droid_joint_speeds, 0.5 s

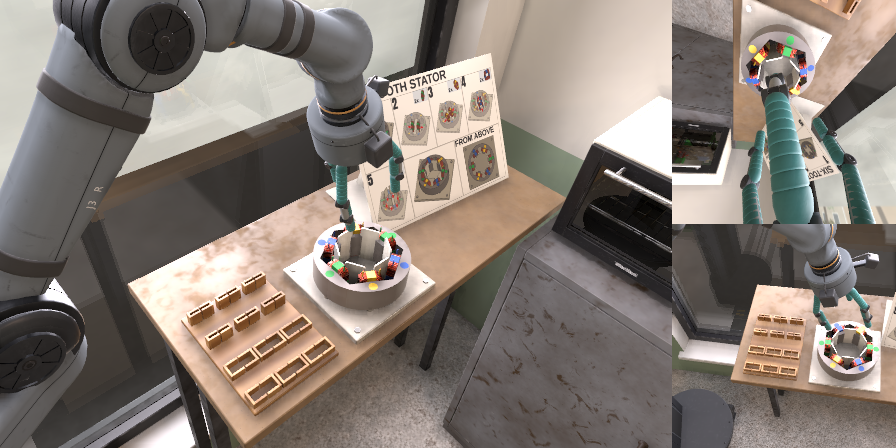R joints -15 29 31 87 -9 50 107, 698 -68 218, 33 -4 -94, -64 73 -25, 100. Torso joints 916. Base. Camera 125 -336 727, 65 35 -67, 52 -85 6

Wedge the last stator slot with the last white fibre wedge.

done
